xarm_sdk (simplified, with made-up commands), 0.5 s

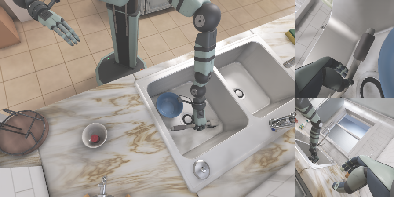R 426 34 1082, 11 63 -77, 39 68 62, 45, tips 13 11 105, 17 68 105, 4 68 106, -10 68 102. L 488 627 784, 16 22 -96, -88 -40 -24, 13, tips 12 -23 104, 17 -48 106, 3 -49 105, -10 -46 101. Camera 748 376 1528, -40 -3 -92, -31 95 10
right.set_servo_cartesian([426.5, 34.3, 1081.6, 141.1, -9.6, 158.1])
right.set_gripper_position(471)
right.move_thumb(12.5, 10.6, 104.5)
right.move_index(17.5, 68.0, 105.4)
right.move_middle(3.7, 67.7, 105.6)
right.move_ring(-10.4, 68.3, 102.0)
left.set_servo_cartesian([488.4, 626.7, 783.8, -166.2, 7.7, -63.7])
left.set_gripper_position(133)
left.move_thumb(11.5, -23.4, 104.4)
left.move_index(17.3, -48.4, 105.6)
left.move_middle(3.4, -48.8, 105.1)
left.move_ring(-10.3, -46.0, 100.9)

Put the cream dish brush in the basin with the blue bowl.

right.set_servo_cartesian([426.0, 34.6, 1081.6, 141.0, -9.6, 158.1])
right.set_gripper_position(473)
right.move_thumb(13.0, 10.1, 104.4)
right.move_index(17.5, 68.2, 105.4)
right.move_middle(3.8, 67.8, 105.6)
right.move_ring(-10.4, 68.5, 102.1)
left.set_servo_cartesian([487.5, 626.6, 763.1, -166.3, 7.4, -63.6])
left.set_gripper_position(0)
left.move_thumb(14.6, -56.8, 88.5)
left.move_index(16.0, -28.9, 95.8)
left.move_middle(4.3, -39.4, 99.5)
left.move_ring(-10.5, -48.8, 101.6)
